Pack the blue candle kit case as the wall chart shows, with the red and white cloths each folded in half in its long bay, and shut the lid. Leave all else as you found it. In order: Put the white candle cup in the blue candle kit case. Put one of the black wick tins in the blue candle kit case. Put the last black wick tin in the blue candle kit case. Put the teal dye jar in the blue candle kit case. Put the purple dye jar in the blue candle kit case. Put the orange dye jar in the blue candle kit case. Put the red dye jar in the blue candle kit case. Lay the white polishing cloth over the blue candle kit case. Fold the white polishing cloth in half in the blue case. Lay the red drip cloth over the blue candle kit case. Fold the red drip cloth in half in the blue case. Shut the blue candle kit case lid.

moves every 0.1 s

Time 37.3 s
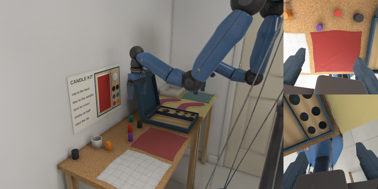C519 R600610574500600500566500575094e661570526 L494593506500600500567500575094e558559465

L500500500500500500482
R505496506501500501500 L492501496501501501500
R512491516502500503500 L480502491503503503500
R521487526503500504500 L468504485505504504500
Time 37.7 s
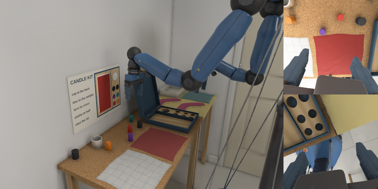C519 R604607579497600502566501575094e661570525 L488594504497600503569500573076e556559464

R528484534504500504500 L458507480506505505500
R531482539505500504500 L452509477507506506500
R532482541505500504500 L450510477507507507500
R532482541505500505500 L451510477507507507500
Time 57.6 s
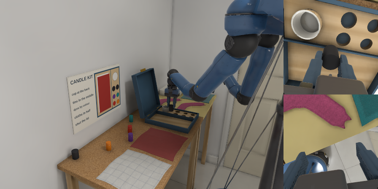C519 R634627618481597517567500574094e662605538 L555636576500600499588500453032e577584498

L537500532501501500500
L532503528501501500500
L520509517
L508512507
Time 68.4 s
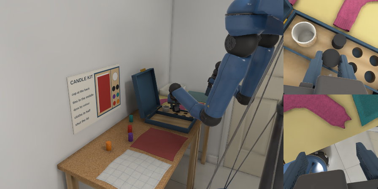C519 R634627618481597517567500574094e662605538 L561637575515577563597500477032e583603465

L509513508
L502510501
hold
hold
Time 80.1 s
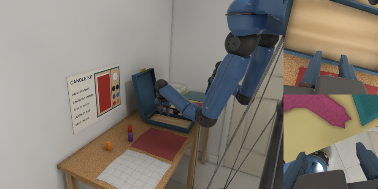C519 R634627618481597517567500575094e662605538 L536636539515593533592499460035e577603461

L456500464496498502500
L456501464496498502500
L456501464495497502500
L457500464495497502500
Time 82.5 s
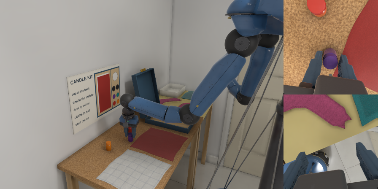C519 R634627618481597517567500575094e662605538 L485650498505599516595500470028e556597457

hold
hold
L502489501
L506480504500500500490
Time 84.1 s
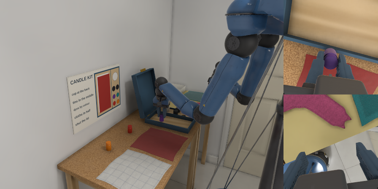C519 R634627618481597517567500574094e662605538 L535638539507599515591500459027e575601466

L542497531501503499500
L542498531501503500500
L542498531
L542497531500502500500
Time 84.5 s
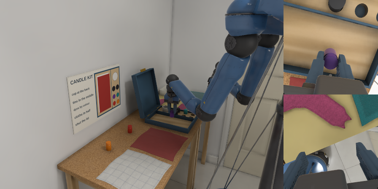C519 R634627618481597517567500574094e662605538 L551637551507599515590500456027e580600472

L542497531500503499500
L542498531500503499500
L539500529501503500500
L534503525501502500500
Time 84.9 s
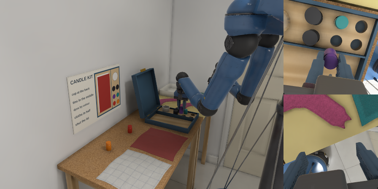C519 R634627618481597517567500574094e662605538 L571637566508599515588500452027e584597480

L521509515
L508512506
L501508501
L500502500
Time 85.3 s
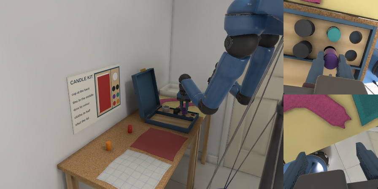C519 R634627618481597517567500575094e662605538 L575640569508598515588500452027e586596483

L500500500500501500500
hold
hold
L499504499
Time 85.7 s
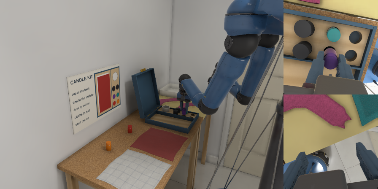C519 R634627618481597517567500575094e662605538 L575641569508598515587500451027e586596483

L499509498
L499513499
L500514500
L500510500
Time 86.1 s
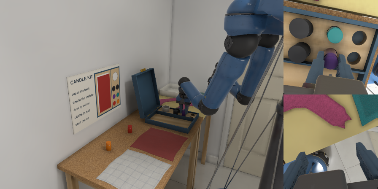C519 R634627618481597517567500575094e662605538 L575647569509599515587500451027e586597482

L500506500500500500510
L500502500500500500508
hold
hold
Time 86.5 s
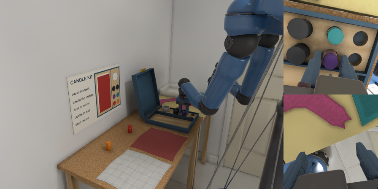C519 R634627618481597517567500575094e662605538 L575647569509598515587500451036e586597482

hold
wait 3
L497490496
L492481491500500500512
L478482481500499500500
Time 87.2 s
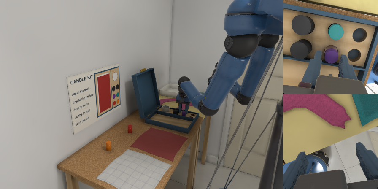C519 R634627618481597517567500575094e662605538 L574644568508598515587500451035e585597481

L465489472
L458496467500499500500
L457499466
L457500466
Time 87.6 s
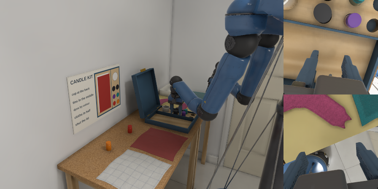C519 R634627618481597517567500575094e662605538 L556640553508598516588500452047e581600472

L456500466500499500500
L456500466
L457500466
L457500467499499501500
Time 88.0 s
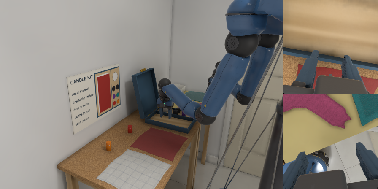C519 R634627618481597517567500575094e662605538 L537640538509598516588500453047e577602465

L456500466
L456500466500499500500
L456500466500499500500
L457499466
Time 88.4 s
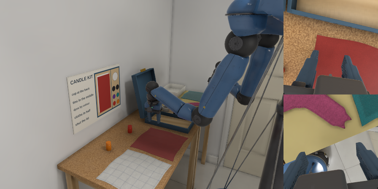C519 R634627618481597517567500575094e662605538 L518641523508598516589500455047e571601462

L457499467499499501500
L457500467
L456500466500499500500
L456500466500498500500
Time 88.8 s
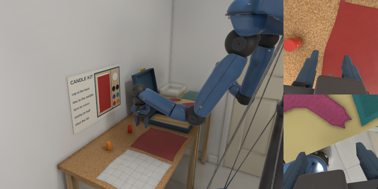C519 R634627618481597517567500575094e662605538 L499640508508598516590500456047e562599460

L456499466
L457499466
L457499467
L456500467500499501500
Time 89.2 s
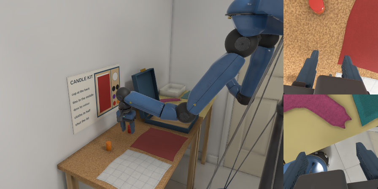C519 R634627618481597517567500575094e662605538 L480640493508598516590500457047e550594457

L456500466
L458499467499499501500
L461499469
L470499477500499500500
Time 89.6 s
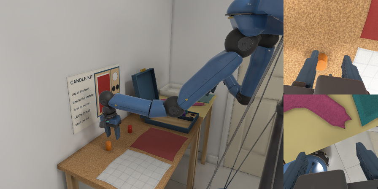C519 R634627618481597517567500575094e662605538 L461640478508598516591500458047e535584453

L481499485500499500500
L492499493
hold
hold
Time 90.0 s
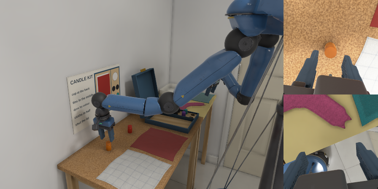C519 R634627618481597517567500575094e662605538 L456640474508598516591500459047e531581452

L500500501
hold
L500505500
L500514501
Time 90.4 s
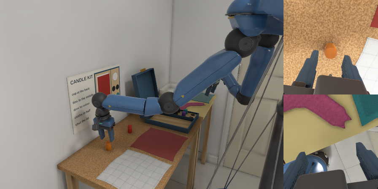C519 R634627618481597517567500575094e662605538 L456641475508598516591500459047e531581452

L501519502
L501517503
L501512502500500501473
L501506501
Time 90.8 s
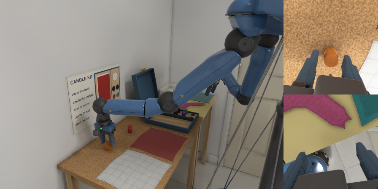C519 R634627618481597517567500575094e662605538 L457648475507598516591500459047e530580452

L501503500
L500501500
hold
hold
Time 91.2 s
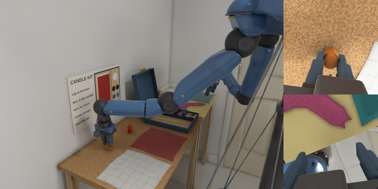C519 R634627618481597517567500575094e662605538 L457649476507599516591500459027e531580452

hold
hold
hold
L503489501500500500490
L508479504
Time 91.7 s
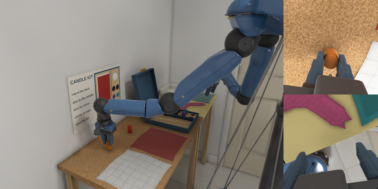C519 R634627618481597517567500575094e662605538 L457648476507599516591500459027e531581452

L524480511
L540486517
L549492521500501499500
L551496522
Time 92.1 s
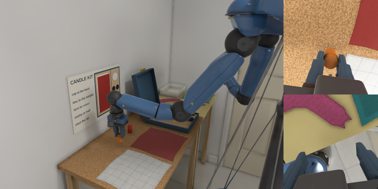C519 R634627618481597517567500574094e662605538 L475641484507599516591501458027e545592454

L551499522500501499500
L551499523
L551499523500501499500
L552499522
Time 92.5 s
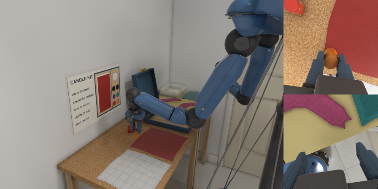C519 R634627618481597517567500574094e662605538 L497640494507599515590500457027e562600454

L551498522
L551498523501501499500
L551498523
L550498523500501500500
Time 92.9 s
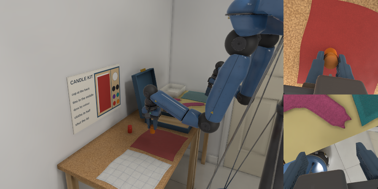C519 R634627618481597517567500574094e662605538 L519639504507599515590500456027e576604452

L549498525500501500500
L548498527
L546498530501501499500
L544498533
